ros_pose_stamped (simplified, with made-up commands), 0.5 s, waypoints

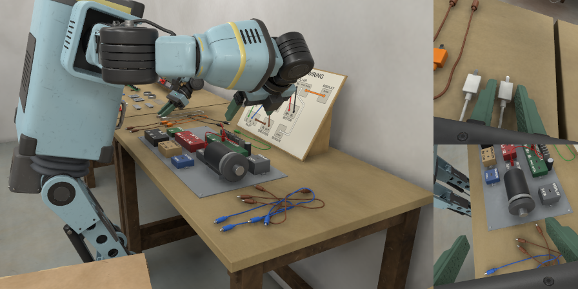R 300 -485 255, 0 70 -72, 100 0 -1, 100. L 383 379 15, -82 -6 -57, -8 100 1, 25. Base. Camera -190 -1262 518, 43 83 -35, 89 -46 0
right_pose: {position: {x: 0.2996, y: -0.4853, z: 0.2548}, orientation: {x: -0.657, y: -0.654, z: -0.264, w: 0.268}}
right_gripper: {position: 0.1004}
left_pose: {position: {x: 0.3829, y: 0.3790, z: 0.0154}, orientation: {x: 0.038, y: -0.886, z: 0.017, w: 0.462}}
left_gripper: {position: 0.0253}
base: {forward: 0.0000, left: 0.0000, turn_left: 0.000}

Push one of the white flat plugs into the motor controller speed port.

right_pose: {position: {x: 0.2999, y: -0.4850, z: 0.2556}, orientation: {x: -0.657, y: -0.654, z: -0.264, w: 0.268}}
left_pose: {position: {x: 0.3831, y: 0.3791, z: 0.0151}, orientation: {x: 0.038, y: -0.887, z: 0.016, w: 0.461}}
left_gripper: {position: 0.0003}
base: {forward: 0.0001, left: 0.0000, turn_left: 0.000}
